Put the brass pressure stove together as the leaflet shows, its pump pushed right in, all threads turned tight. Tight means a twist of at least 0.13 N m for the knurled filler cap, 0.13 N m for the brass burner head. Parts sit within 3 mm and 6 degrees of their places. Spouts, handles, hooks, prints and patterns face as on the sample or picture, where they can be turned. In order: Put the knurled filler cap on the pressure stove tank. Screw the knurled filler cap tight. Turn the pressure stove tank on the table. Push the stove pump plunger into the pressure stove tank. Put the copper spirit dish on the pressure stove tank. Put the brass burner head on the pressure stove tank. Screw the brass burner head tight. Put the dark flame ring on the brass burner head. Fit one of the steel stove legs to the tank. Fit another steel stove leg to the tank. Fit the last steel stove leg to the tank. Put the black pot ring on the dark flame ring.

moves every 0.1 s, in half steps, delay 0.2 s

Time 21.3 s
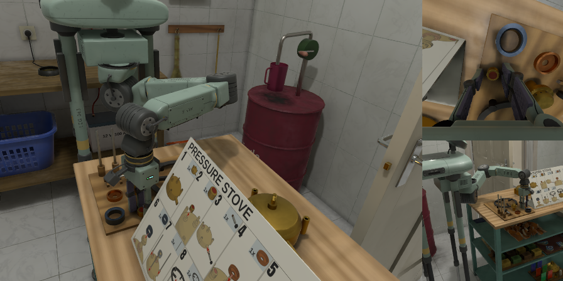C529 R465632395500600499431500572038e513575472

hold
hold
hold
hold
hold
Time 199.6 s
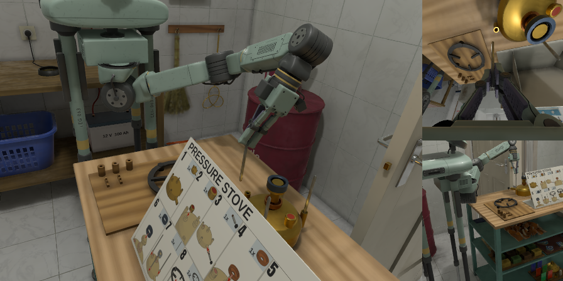C529 R530585407457590489526501403006e512563484

R503514497
hold
hold
hold
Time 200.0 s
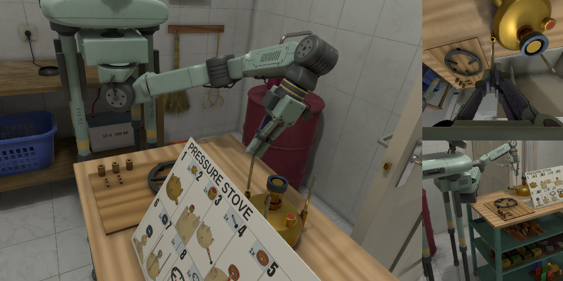C529 R532588406458590489526500404006e513565484

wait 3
R502502501
R502508501
R502512501
R502512501
R500510500
R500510500
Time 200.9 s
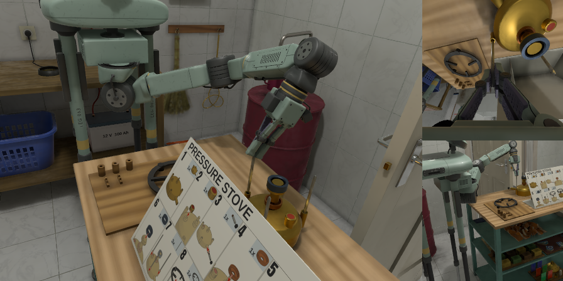C529 R533590406458590489526500404006e513566485

R500512500
R500512500
R500512500
R500512500
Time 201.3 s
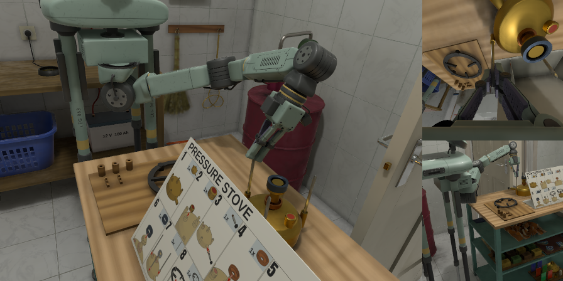C529 R533592406458590489526500404006e513567485

R500512500
R500510500
R500510500
R500510500e499498506
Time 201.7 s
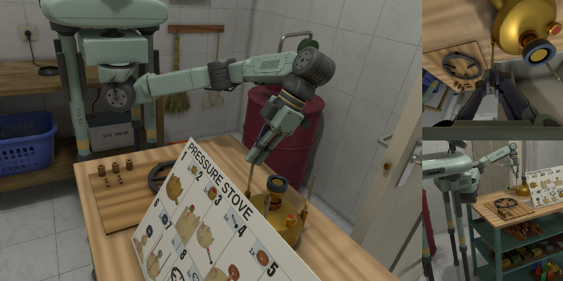C529 R533595406458590489526500404006e514568486

R500512500e498496508
R499512502e498492508
R500512500e497492505
R500510500e500500504
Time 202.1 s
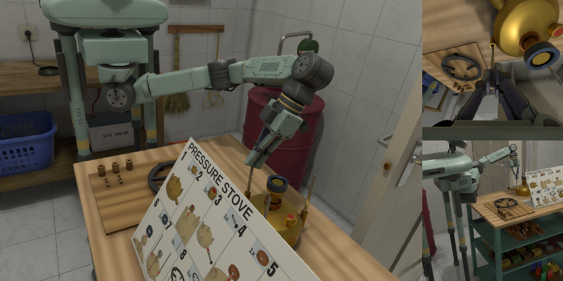C529 R533597406458590489526500404006e514568487

R500510500e501504503
R500512500
R500512500
R500510500
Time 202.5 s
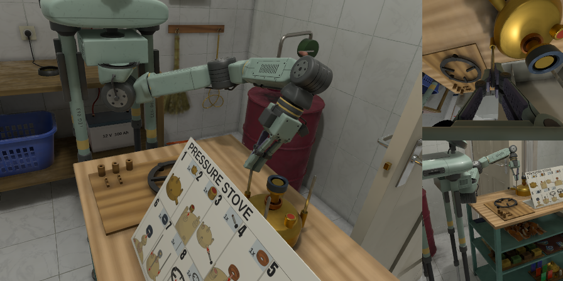C529 R533600406458590489526500404006e514568488

R500508500
hold
hold
R500500500
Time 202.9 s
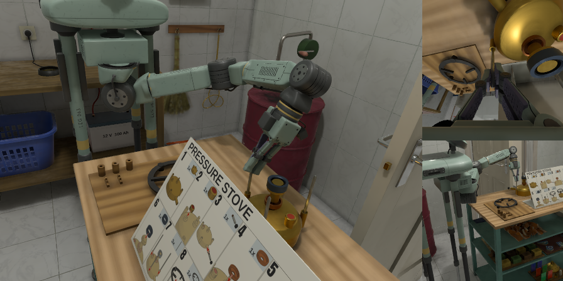C529 R533601406458590489526500404006e514568489

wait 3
R500500500500500500540
R500500500500500500540
R500500500500500500540
R500500500500500500540
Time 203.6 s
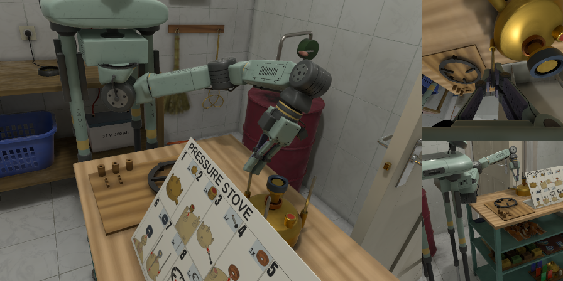C529 R533601406458590489526500404010e514568489

R500500500500500500540
R500500500500500500540
R500500500500500500534
hold
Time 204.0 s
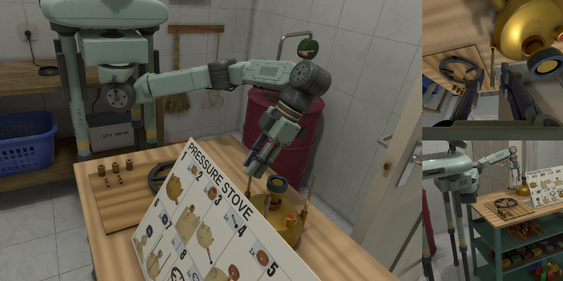C529 R533601406458590489526500404043e514568489

hold
hold
hold
hold
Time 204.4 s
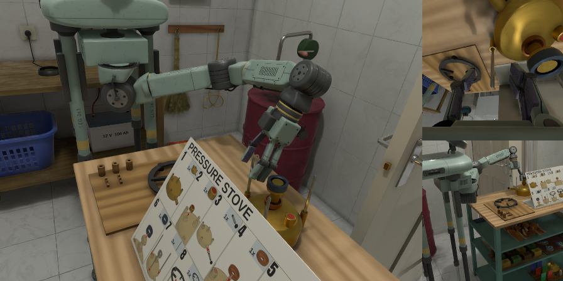C529 R533601406458590489526500404072e514568489

R502490501
R508468502
R509444504500504500500
R504430511501510498500
R490430517501518494500
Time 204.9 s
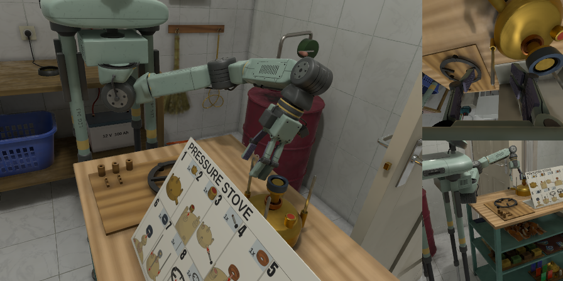C529 R534597406458590489526500404072e513566486

R467446524502528492500
R446460530502536490500
R435474536501538489500
R430484538501538489500
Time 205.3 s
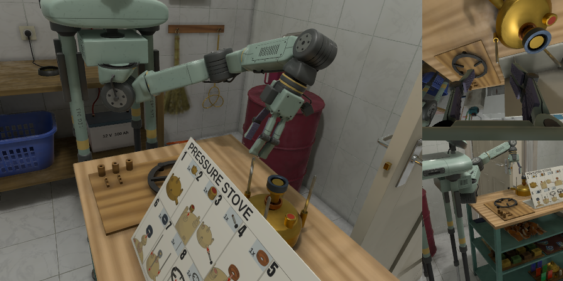C529 R530584410461592496511500401072e510558487

R425488538500538491500
R424492536500538491500
R423494533498538490500
R423498529497538492500
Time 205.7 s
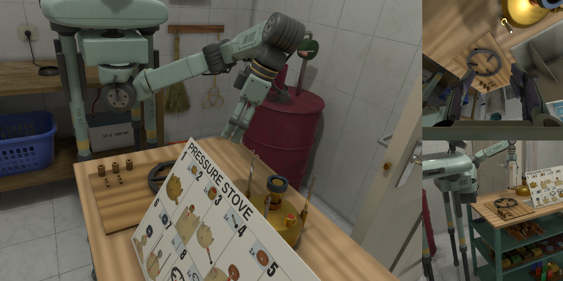C529 R514580418469595505483500401072e509555497

R424504522497536492500
R422512517495538491500
R422522512495538491500
R428534509494536493500
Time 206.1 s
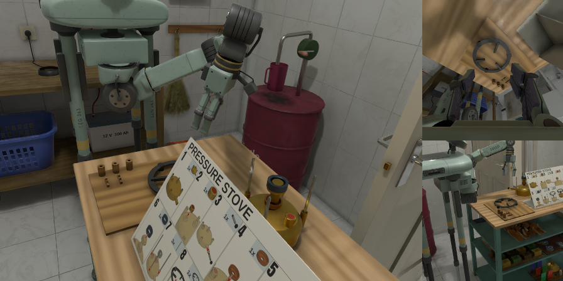C529 R498580424479597510457500410072e508554502

R431544506494536493500
R436552506494538495500
R444558503492538494500
R450564503492538494500
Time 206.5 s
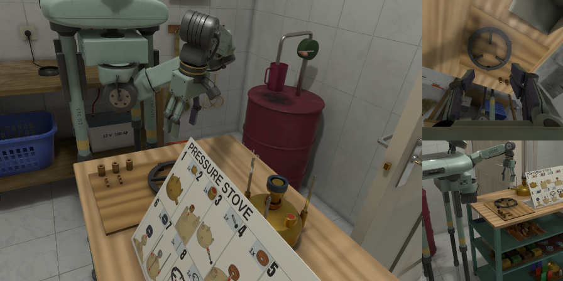C529 R483588426489599511434501425072e510557503

R457570502492536494500
R466572502491536496500
R473576501490536498500
R482574501490534498500e511540505
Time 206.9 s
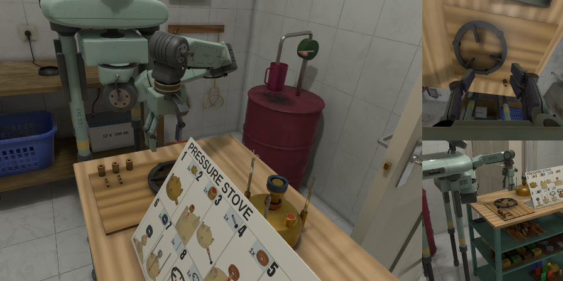C529 R473602426496600507416501446072e513565501

R489562499493528497500e504514515
R495550502495522497500e498498519
R497536501496512498500
R500522500497504501500
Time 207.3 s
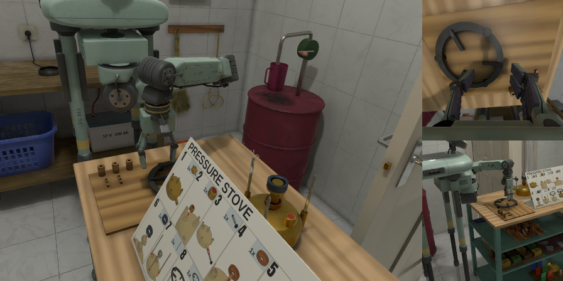C529 R469617426500600501406500467072e514569503

R500512500
hold
hold
hold
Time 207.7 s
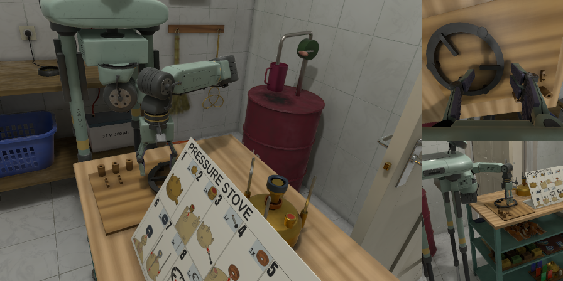C529 R469621426500600500405500470072e514571504

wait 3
R503518499
R503536499
R502540501
R500536500
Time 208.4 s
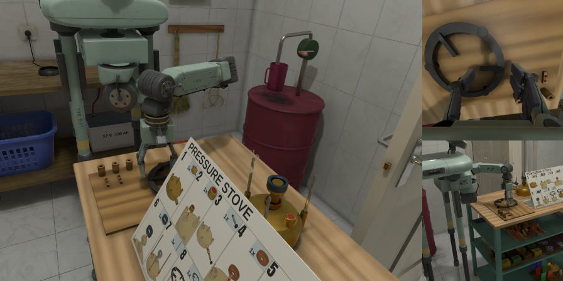C529 R470625426499600500405499470072e515572504

R500528500
R500522500
hold
R500504500
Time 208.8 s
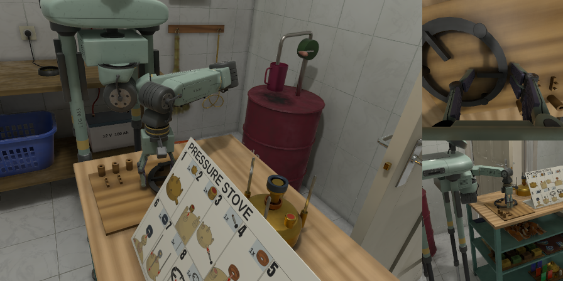C529 R470631426500600500405500470072e515575504

hold
hold
R500498500501502498460
R500498500501502498460
R500500500500500500460
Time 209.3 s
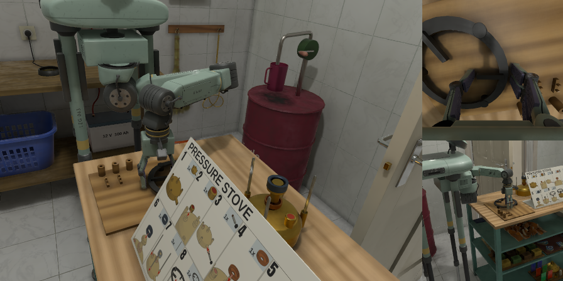C529 R470631426500600500404500470071e515575504

R500500500500498500460
R500500500500500500460
R500500500500500500490
R500500500500500500490
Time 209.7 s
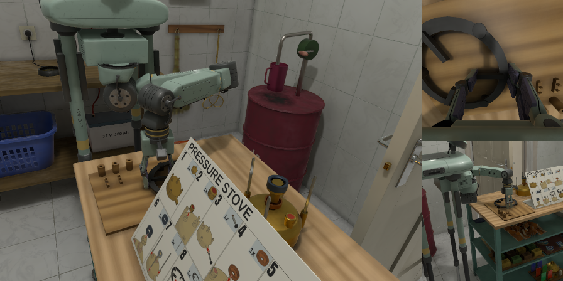C529 R470631426500600500404500471058e515575504

R500500500500500500490
R500496500
R502474501
R504446500500502500500
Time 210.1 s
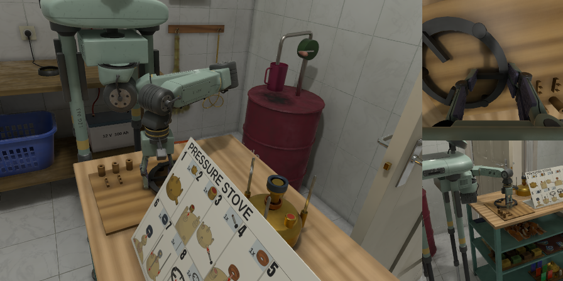C529 R470631426500600500404500471058e515575504

R511420501501504498500
R520402500501506498500
R533398500500506500500
R547400499500506500500
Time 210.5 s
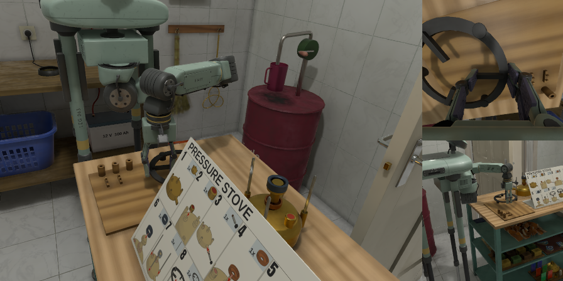C529 R472616426500600500404500473058e514569506

R557414495501506498500
R567420489501506498500e487464500
R573428476501506498500e482452496
R576434464499506497500e486458478
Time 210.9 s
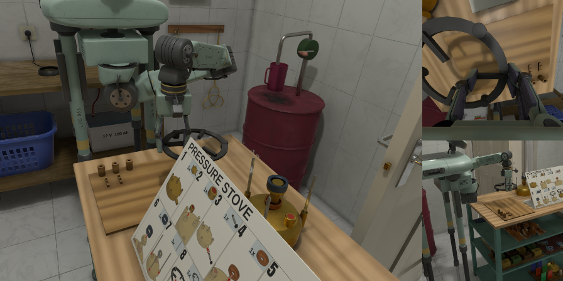C529 R484597425499600500403499478058e511562507

R576442449499506497500
R572452439500506496500
R570460429500506496500
R568468423499506497500
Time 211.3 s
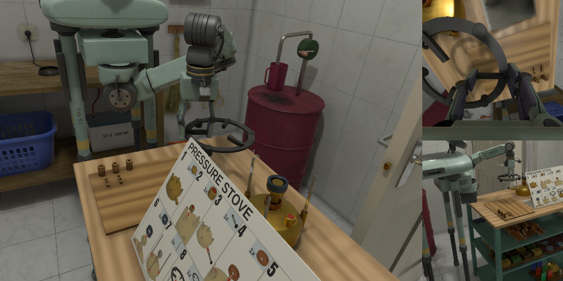C529 R499584416499600500402499482058e510556499

R569478422499506497500
R572486419499506497500
R574498424500504496500
R574510430500504496500
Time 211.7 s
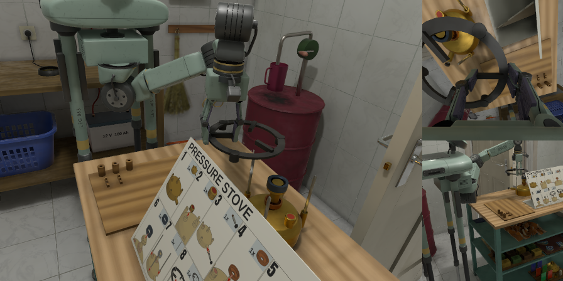C529 R514579400498600500401498487058e508554482

R564522446500504496500
R550532463
R530530478497502497500
R514524489
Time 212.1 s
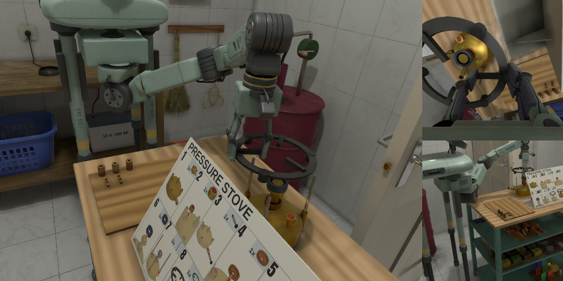C529 R527583388499600501401499490058e506557468

R504512495
hold
R500500500501500498500
hold
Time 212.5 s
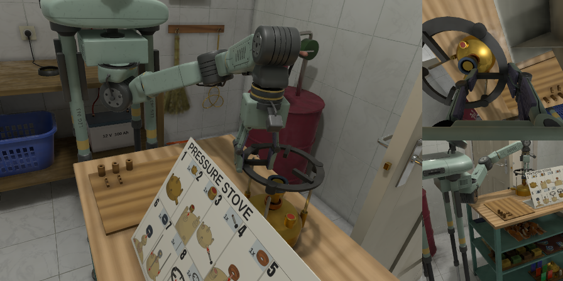C529 R529586387499600500400499491058e506558468

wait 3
R500500500
R500504500501500498500
R500508500502500496500
R500510500
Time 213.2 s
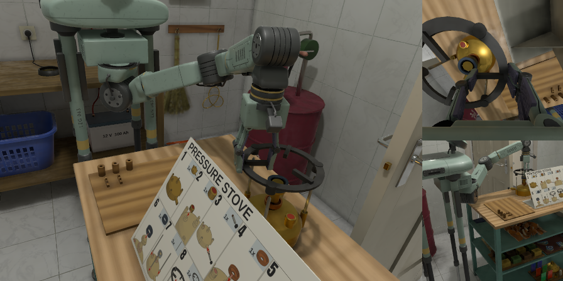C529 R529587387500600500400500491058e506559468

R502510501
R502510501
R500508500
R499508502
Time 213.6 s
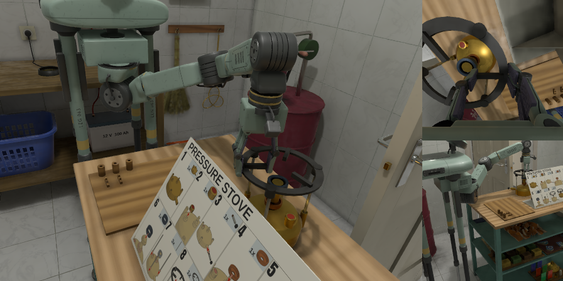C529 R530589387501600501400501491058e507560468

R499508502
R500510500
R500510500
R500510500
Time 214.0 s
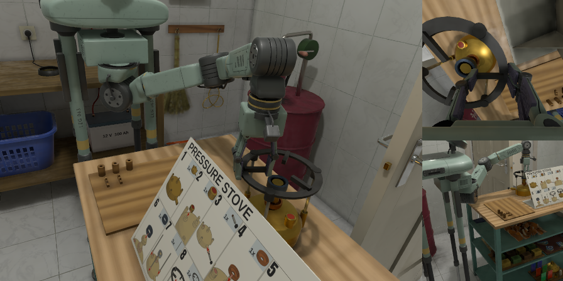C529 R529591387501600501400501491058e508561469

R500506500
hold
hold
R500504500500502500512
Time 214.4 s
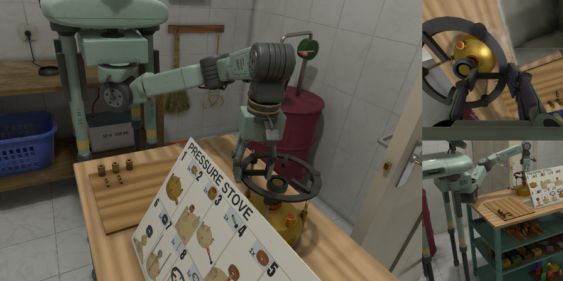C529 R529593387501600500400501491058e508561469

hold
hold
hold
hold
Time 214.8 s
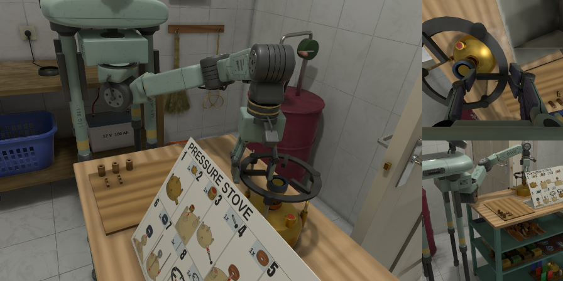C529 R529594387501600500400501491070e508562470

hold
R500486500
R497464501
R483454514
R458462534
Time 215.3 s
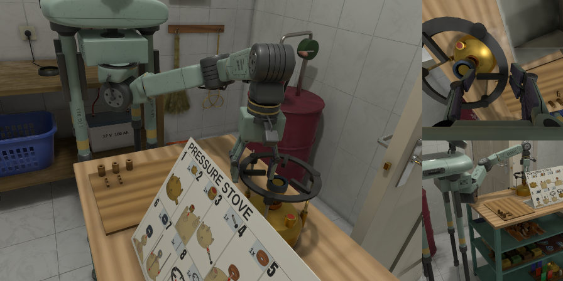C529 R529592387501600501400501491070e507560469

R442478550
R429490558
R423498562
R426502561
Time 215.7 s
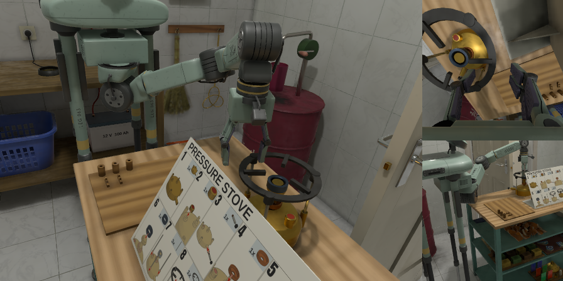C529 R520585395501600500400501491070e509556480

R436502554
R444502545
R458500534
R472500522
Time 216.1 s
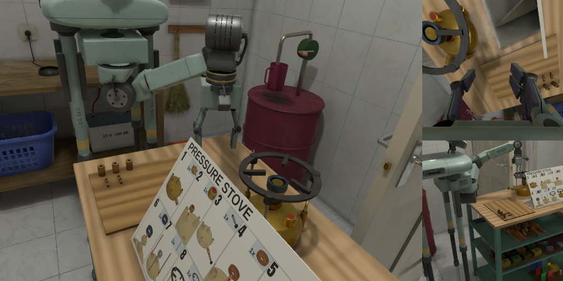C529 R506585406502600500400502491070e510556492

R486500511
R494500504
hold
hold
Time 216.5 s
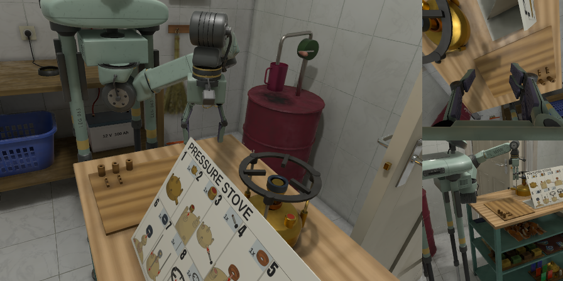C529 R500585411501600500400501491070e509555494

hold
hold
hold
hold
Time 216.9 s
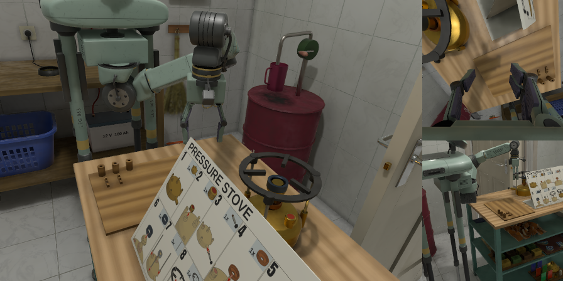C529 R500585411501600500400501491070e509555494

hold
hold
hold
hold
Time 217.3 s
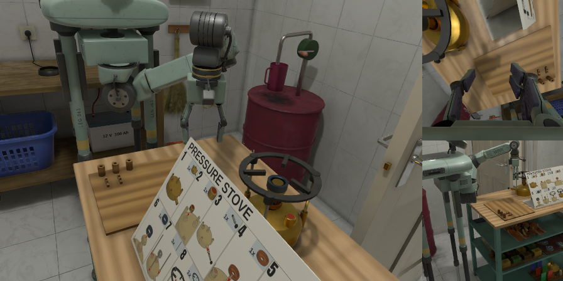C529 R500585411501600500400501491070e509555494

done
